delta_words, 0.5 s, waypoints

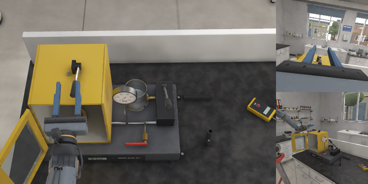R -244 1064 707, -3 -11 99, 100 0 3, 52. Camera 2469, -1 84 54, 100 2 0

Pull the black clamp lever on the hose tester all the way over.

R down 13 near 53 tipnear 14 ccw 2 tipright 1
